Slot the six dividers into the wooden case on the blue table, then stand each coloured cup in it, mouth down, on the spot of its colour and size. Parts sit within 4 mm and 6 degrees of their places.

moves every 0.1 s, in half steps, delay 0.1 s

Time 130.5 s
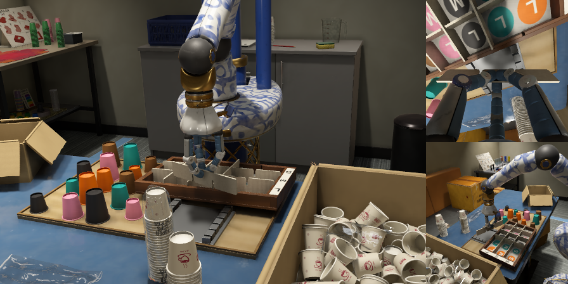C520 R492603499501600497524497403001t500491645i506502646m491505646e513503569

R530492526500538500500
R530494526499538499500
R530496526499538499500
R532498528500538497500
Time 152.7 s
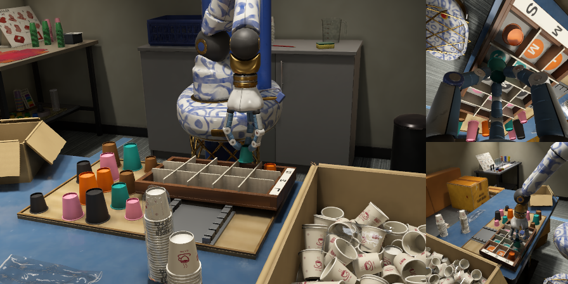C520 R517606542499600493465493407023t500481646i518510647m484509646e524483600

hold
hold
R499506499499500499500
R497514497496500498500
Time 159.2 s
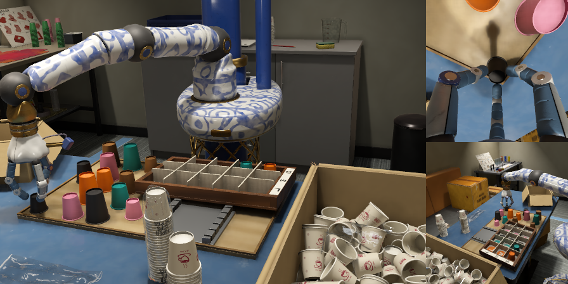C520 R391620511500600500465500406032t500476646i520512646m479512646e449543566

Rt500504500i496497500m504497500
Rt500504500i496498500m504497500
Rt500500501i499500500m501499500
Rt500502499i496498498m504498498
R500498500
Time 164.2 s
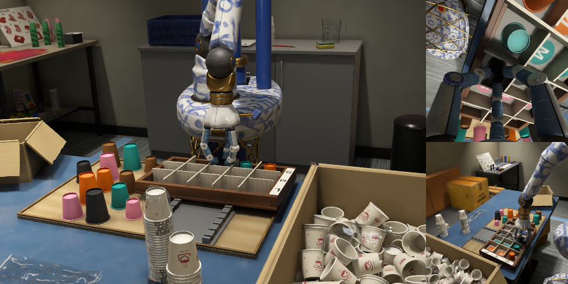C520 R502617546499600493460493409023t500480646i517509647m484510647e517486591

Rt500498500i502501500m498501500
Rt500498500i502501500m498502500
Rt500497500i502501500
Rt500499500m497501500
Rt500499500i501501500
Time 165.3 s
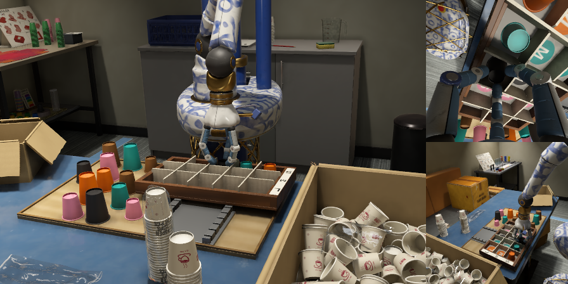C520 R502616546499600493460493409032t500476647i521512647m479512647e517485591

R461466468503498500500
R441476449
R428488435503498500500
R422494428503498500500
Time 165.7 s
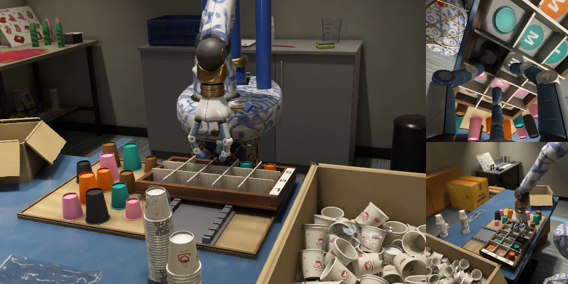C520 R495610540499600494461495408048t500468647i528516647m473516647e515485591

R422496428503498500500
R419498428503498500500
R420500430501496499500
R422500428501496499500
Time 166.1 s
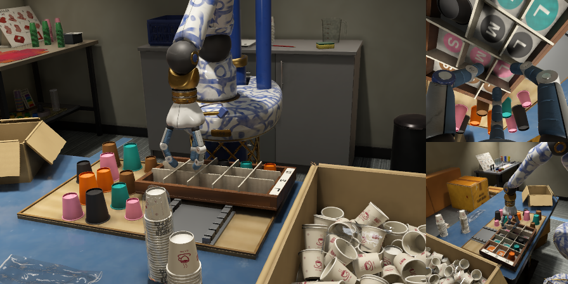C520 R479609525500600497462497408048t500468647i528516647m472516647e508492579

R422500428
R422502428501498501500
R424506431501498501500e458564449
R434516441500498500500e460564455
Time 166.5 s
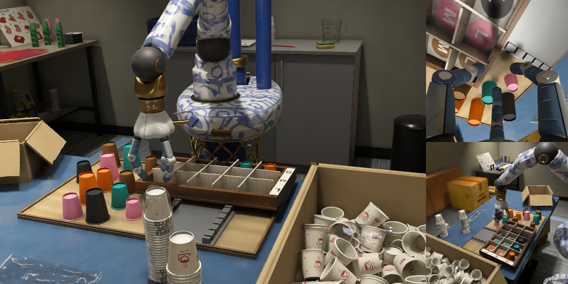C520 R462609510500600499464499407048t500468647i528516647m472516647e499503568

R446524452500498500500
R466524469
R483522485
R496512496
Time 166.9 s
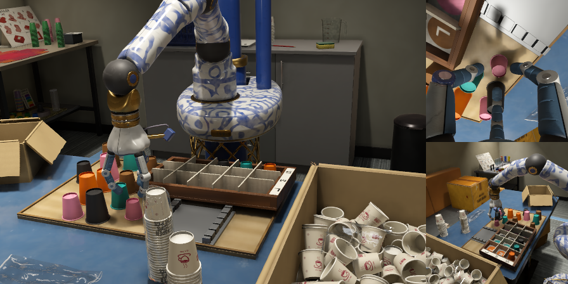C520 R451614500500600501465501406048t500468647i528516647m472516647e491515560

hold
hold
R500500500
Rt500503500i497499500m503498500
R500504500t500505500i495497500m505497500
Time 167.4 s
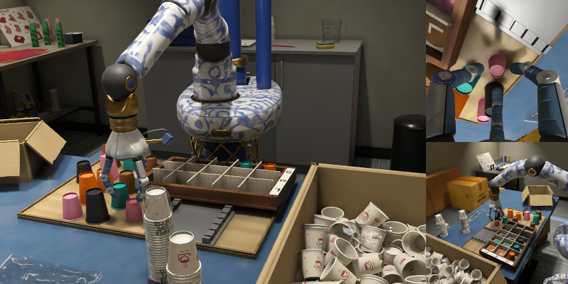C520 R450615499500600500465500406048t500468647i528516647m472516647e491516559

R500508500t500505500
R500516500t500505500i495497500m505497500
R500520500t500505500i495497500m505497500
R500518500t500505500i495497500m505497500
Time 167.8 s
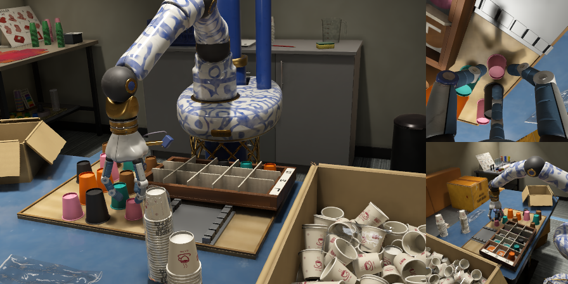C520 R450617499500600500465500406038t500473647i523513647m477513647e490517559

R500510500t500505500i495497500m505497500
R500504500t500505500i495497500m505497500
Rt500505500i495497500m505497500
Rt500501500i498499499m503498499
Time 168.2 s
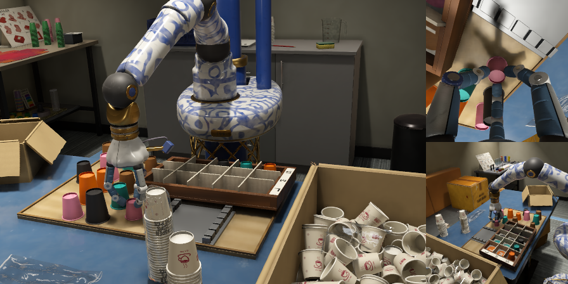C520 R450620499500600500465500406026t500479647i518510647m482510647e490518558

Rt500503498i495497497m505497497
hold
R499490501
R500476503i496498498
R503452506
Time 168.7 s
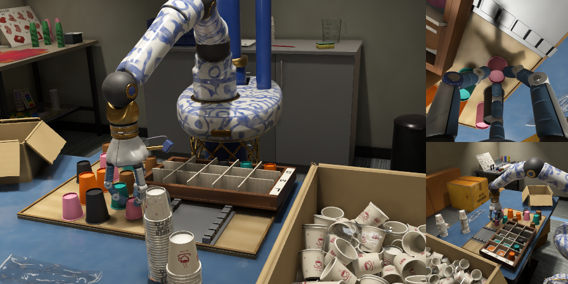C520 R450618499500600500465500406024t500479646i517510646m483509647e490518558

R509432513
R526426533497502500500
R539432554
R553454574497502500500
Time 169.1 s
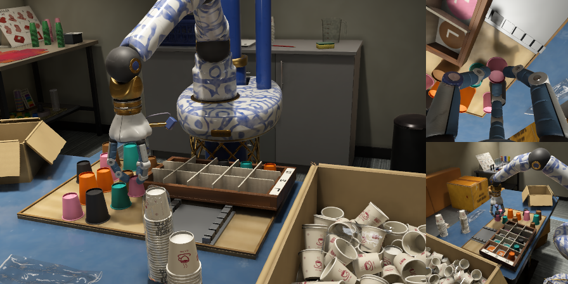C520 R454605504500600498464498407024t500480646i517510646m484509647e493509564

R558476585499502501500
R562492590499504501500
R562500590e538446563
R562506590499502499500e533452565
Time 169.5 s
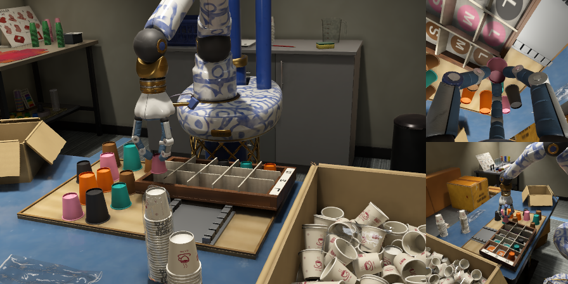C520 R466601521499600496463496407023t500480646i517510646m484509646e501493578

R564506588497502500500
R562506590497504500500
R562508587
R556512577500502500500
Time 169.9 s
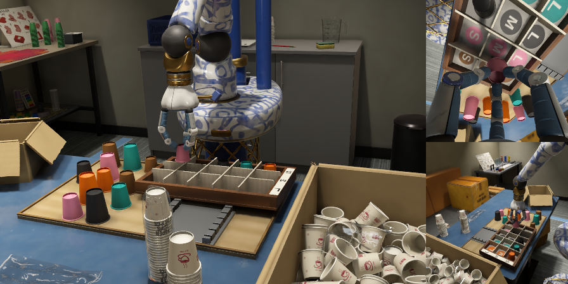C520 R479602540499600493461493408023t500480646i517510646m484509646e506483592

R547514565
R531514545500500500500
R516514526
R507510510
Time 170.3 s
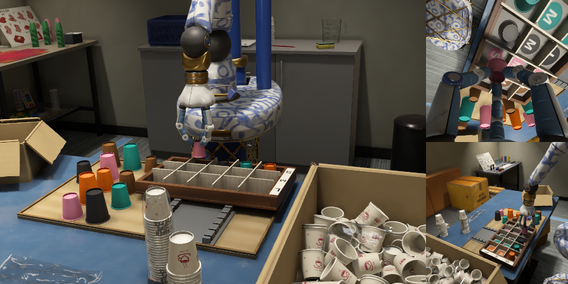C520 R487605552499600492461492408023t500480646i517510646m484509646e508478602

hold
Ri497497499m503498499
hold
hold
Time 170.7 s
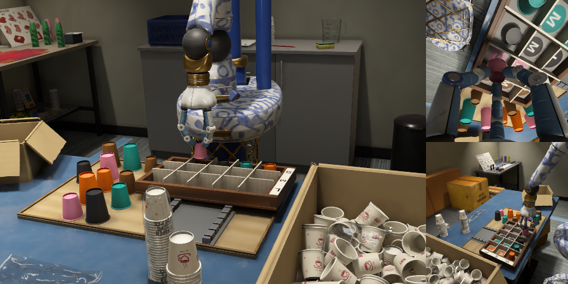C520 R488606553499600492461493408023t500480646i517510646m484509646e508478602

R500506497499500499500
R499514496
R499524496497500500500
R500532497
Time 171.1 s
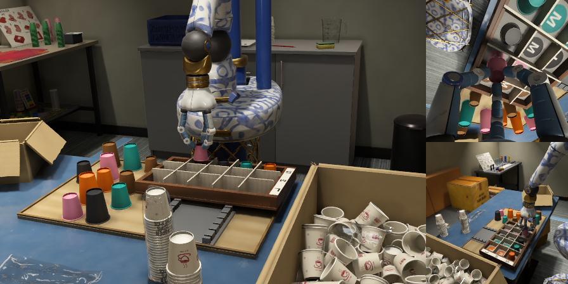C520 R488608552499600492460492409023t500480646i518509647m484509647e508479601

R500536497
R499534499
R499528499
R500520500
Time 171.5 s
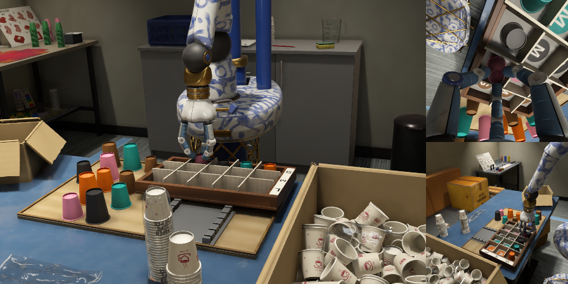C520 R488615552499600491460491409023t500480646i518509647m484509647e507482594

R500510500
hold
R500500500
hold
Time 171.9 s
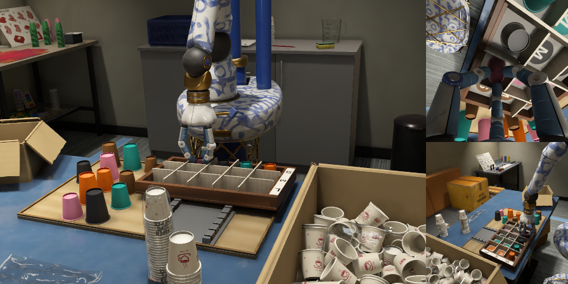C520 R488617552499600491460491409023t500480646i517509646m484509647e506483591

Rt500502499i497499499m502498499
Rt500501500i499500500m501499500
Rt500499500i501500500m499500500
Rt500498500i501501500m499501500
Rt500498500i502501500m498501500
Rt500498500i502501500m498501500
hold
Ri501501500m498502500
Ri501501500
hold
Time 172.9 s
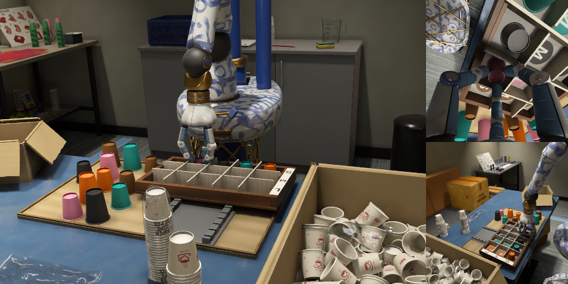C520 R488617552499600491460491409029t500477646i520510647m481511647e506483591

Ri500501500
Ri500501500
hold
R500498500t500497501i502502500m497501500
R500488500t500491501i507504500m493504500
R497478503i507504500m493504500
R477472511501500499500t500494500
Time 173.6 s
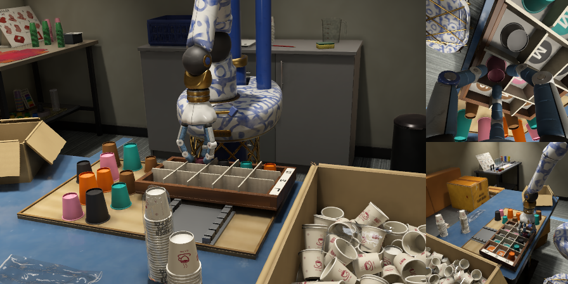C520 R488616552499600491460491409039t500472647i524514647m476514647e506483592

R454472518504498499500
R428480526506494500500
R410492530506492500500
R401504532508490500500
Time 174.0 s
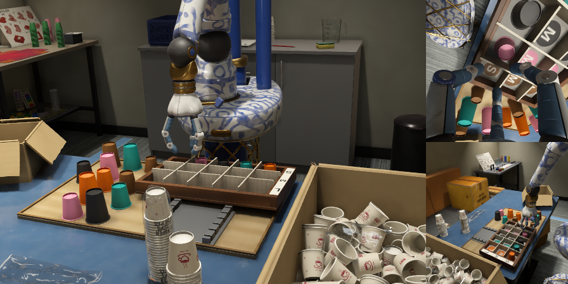C520 R477611556500600493463494407047t500468647i527516647m473516647e502480597

R401508532508490500500e460514475
R413512530508492500500
R428514526506494500500
R451516515
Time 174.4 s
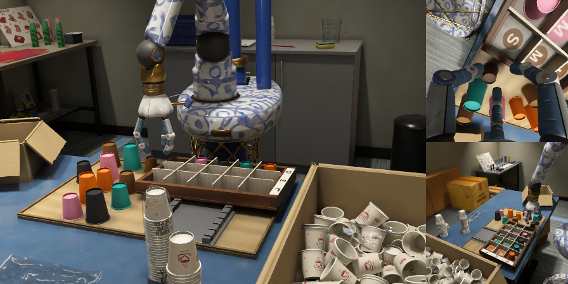C520 R458613562501600499469499405048t500468647i527516647m473516647e493482593

R473516509501500501500
R490510504501500501500
hold
hold
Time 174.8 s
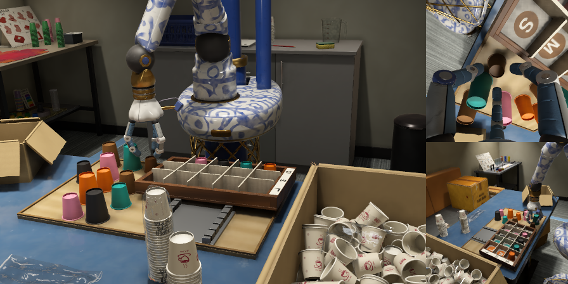C520 R453615564501600500470500405048t500468647i527516647m473516647e488485589

R500504500t500504500i497498500m503498500
R500508500t500506500i495497500m505497500
R500516500
R500520503t500506500i495497500m505497500
R500518500t500506500i495497500m505497500
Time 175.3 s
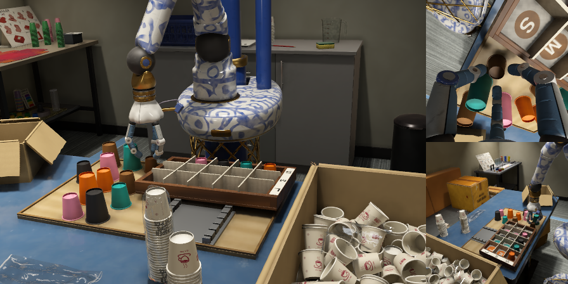C520 R453617564501600500470500405039t500473647i524514647m476514647e487486588

R500510500t500506500i495497500m505497500
R500504500t500506500i495497500m505497500
Rt500506500i495497500m505497500
Rt500501499i499499499m502499499
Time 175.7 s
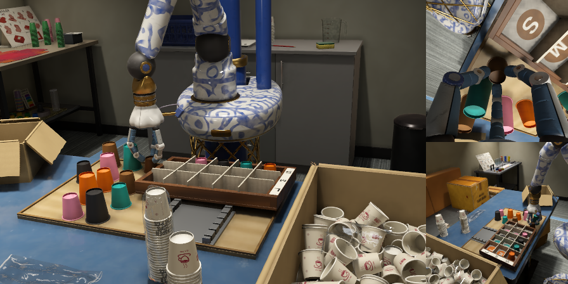C520 R453620564501600500470500405026t500480647i518511647m482511647e486487587

Rt500504498i495497497m505497497
hold
R500490500
R501474499
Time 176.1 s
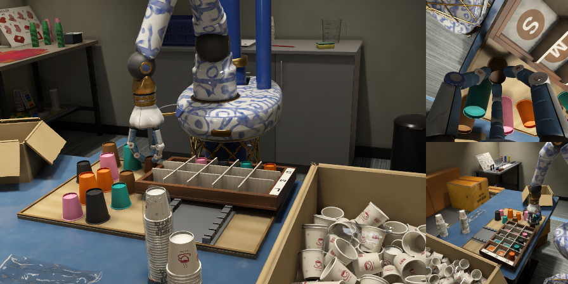C520 R453620564501600500470500405024t500481647i518510646m483510647e486487587

R509452497499508501500
R520438495496516501500
R549440487493526501500
R571452480493532501500
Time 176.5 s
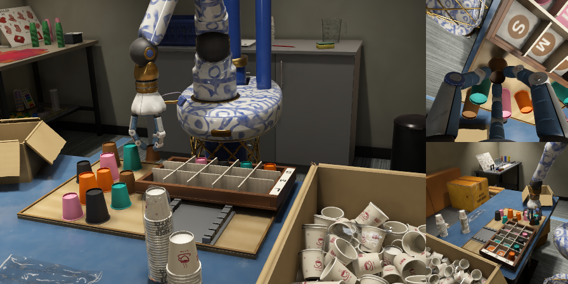C520 R456610563500600497463498407024t500481647i518510646m483510646e491482593

R580472477494532500500
R574490480494528500500
R550504486496518498500
R529510492
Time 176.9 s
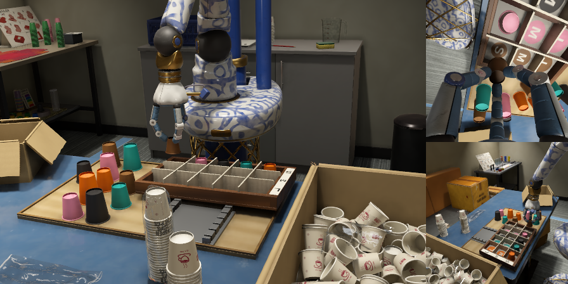C520 R471605559498600493444493417023t500481647i517510646m483510646e500478602

R511508498499502499500
hold
R500500500
hold
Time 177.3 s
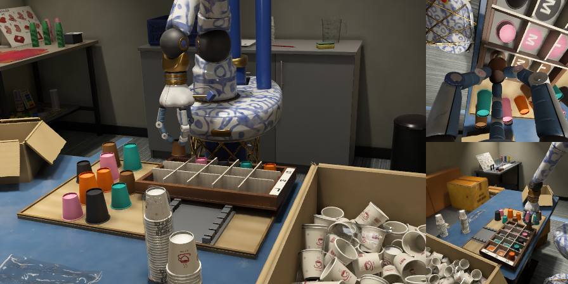C520 R474606558499600493442493419023t500481647i517510646m483510646e502478602

hold
hold
R500506497501500499500
R500516497
R500526497501500499500
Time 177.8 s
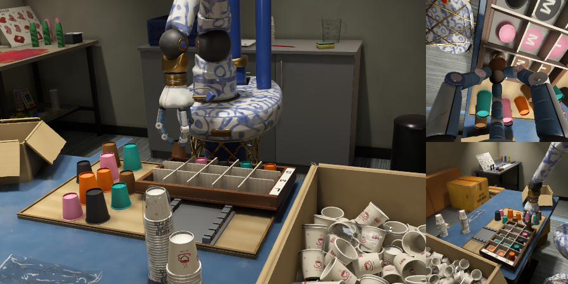C520 R473607558499600493442494419023t500482646i517510646m483510646e502478601

R500532497
R500534497
R500534497
R499528499
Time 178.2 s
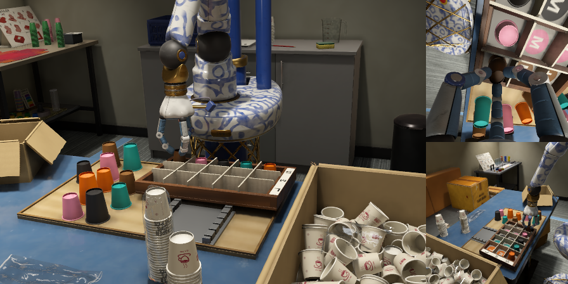C520 R473614557500600494442495419022t500482646i517510646m483510646e500481594

R499520499i496499499
R500510500
hold
R500500500
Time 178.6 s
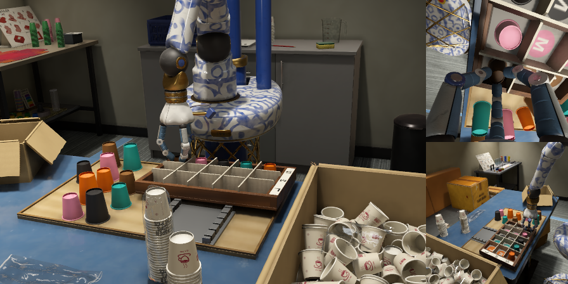C520 R473618557500600494442494419022t500482646i517510646m483510646e499483590

hold
Rt500502499i498499499m503499499
Rt500501500i499500500m501500500
Rt500499500i501500500m499500500
Rt500498500i501501500m499501500
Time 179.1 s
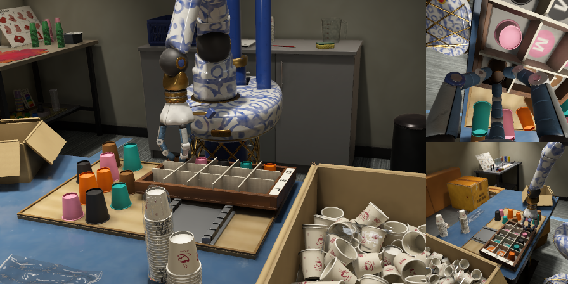C520 R473618557500600493442494419023t500482646i517510646m483510646e498483590

Rt500498500i502501500m498501500
Rt500497500i502502500m498502500
Ri502501500m498501500
Rt500497500
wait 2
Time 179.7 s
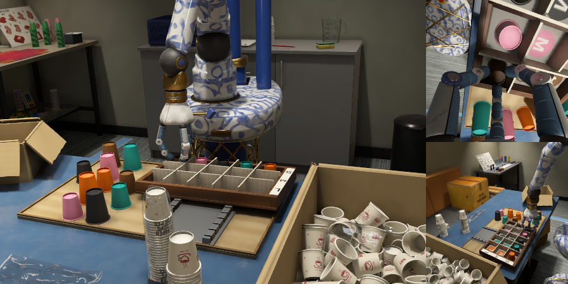C520 R473618557500600493442494419030t500477647i520512646m480511646e498483590

hold
R501488501t500497500i503501500m498502500
R497478500t500492500i508504500m493504500
R476470492t500489500i510505500m490506500
R450468481503498500500e499500501
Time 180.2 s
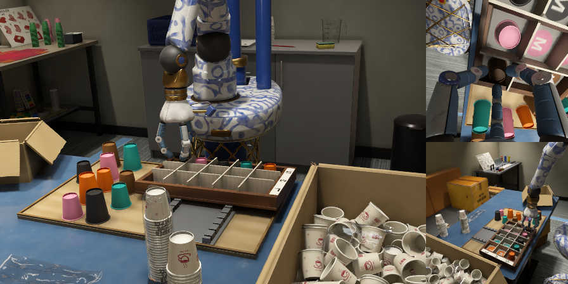C520 R473615557500600493442494419036t500474647i522513646m478513646e499482592

R425474469503496500500e486512480
R408484463503494500500
R399494460506494500500i501501500
R398498459506492500500
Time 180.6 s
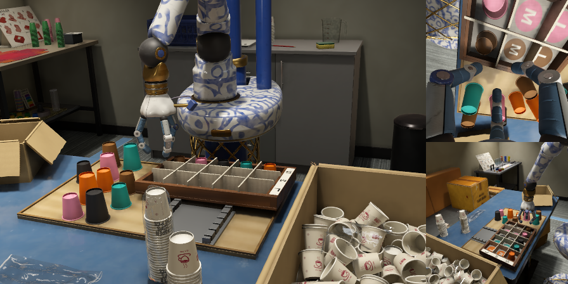C520 R459610552500600495444496417053t500465647i530517646m470517646e496484589

R399498457504492502500
R401500459503492500500
R411504463503494500500
R426508468501496501500
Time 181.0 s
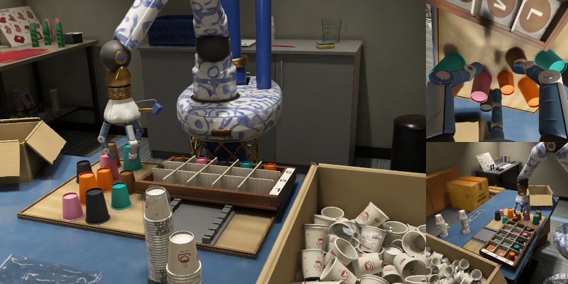C520 R438610543501600499449500414054t500465647i530518647m470518646e486493579

R450510479
R471512489
R487508495
hold
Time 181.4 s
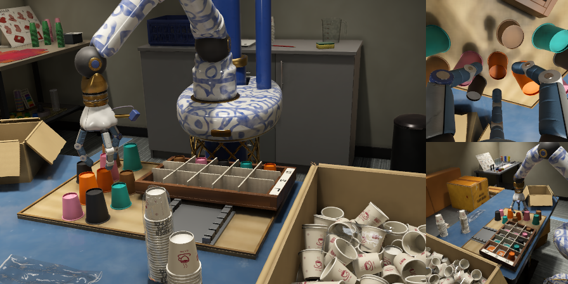C520 R426612538501600500451500413054t500465647i530518647m470518646e479499574

hold
hold
hold
R500506500t500503500i498499500m502499500
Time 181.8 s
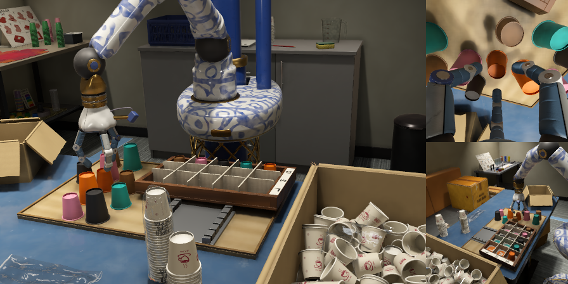C520 R426612538500600500451500413054t500465647i530518647m470518646e479500574

R500512500t500505500i496498500m504498500
R500520500t500505500
R500524500t500505500i496498500m504498500
R500522500t500505500i496498500m504498500
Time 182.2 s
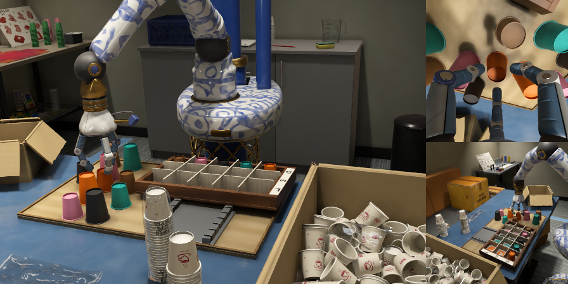C520 R426615538500600500451500413046t500470647i527516646m473516646e478501573

R500516500t500505500i496498500m504498500
Rt500505500i496497500m504498500
R500502500500498500500t500505500i496497500m504498500
Rt500505500i496497500m504497500
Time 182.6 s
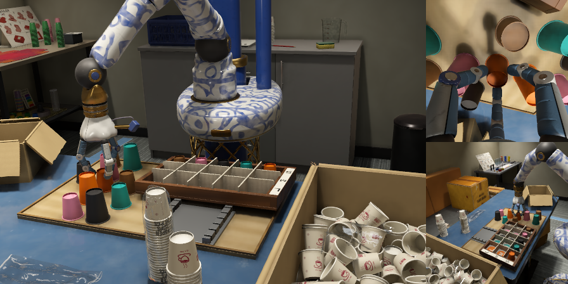C520 R426618538500600500451500413036t500476647i523513646m477514646e477502572

Rt500505500i496498500m504497500
Rt500501499i498499499m502499499
Rt500503498i496498498m504498498
R500498500
R500488500
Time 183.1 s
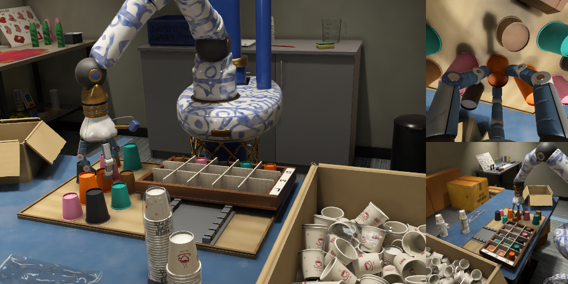C520 R426618538500600500451500413032t500478647i521512647m479513647e477502572

R500474500
R506452500
R517432498500496500500e532466522
R543424493500490500500
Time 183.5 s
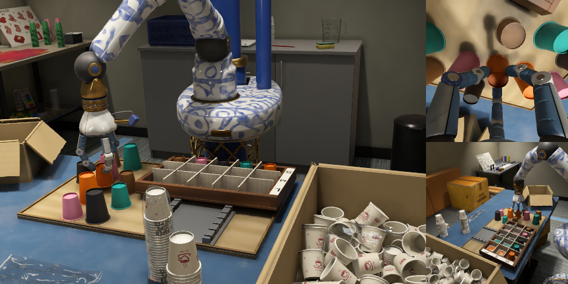C520 R426613537500600500451500413031t500478646i521512646m479513646e479500574

R570430487500482500500
R591452486499478501500
R601474485499476501500
R608490484499476501500
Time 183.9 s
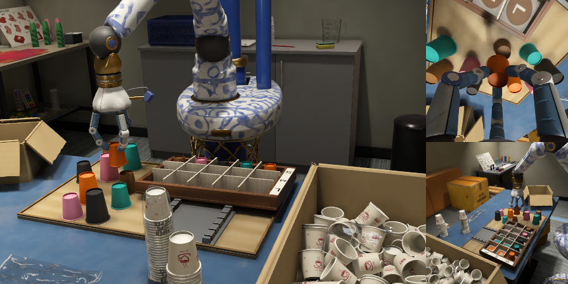C520 R439599535500600499461499408031t500479646i521512646m479513646e489490581

R608498481499476501500
R610502482499476501500
R610504482499476499500
R610502482499476499500
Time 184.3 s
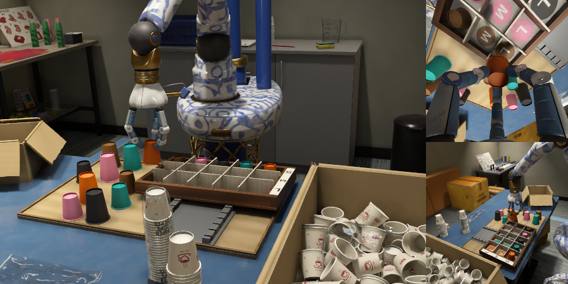C520 R462598532498600497478497402030t500479646i521512646m479512646e499486587

R610502482499476501500e545496513
R610500482499476501500e546498511
R610502482497476500500
R607502482497476500500
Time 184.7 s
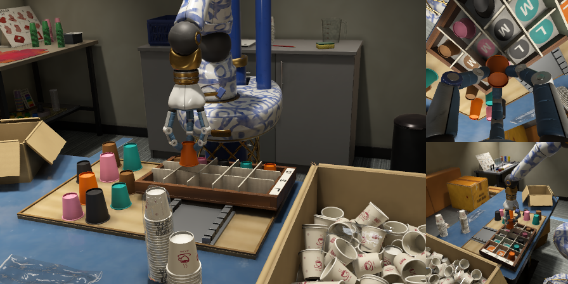C520 R488599528498600496498496400030t500479646i521512646m479512646e510485590

R608502484497476500500i497497499
R611502484497476500500
R607504482497478500500
R595508485500484500500
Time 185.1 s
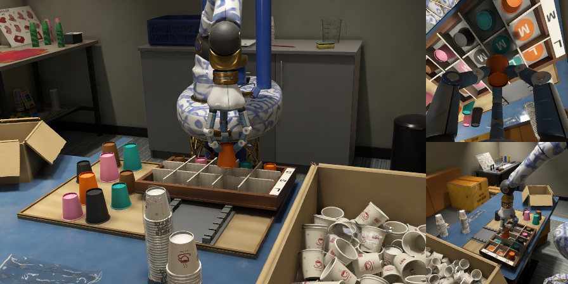C520 R508599525498600494513494401030t500479646i521512646m479513646e516485591

R583512486500490500500
R558514492
R531514495499498499500
R513508499
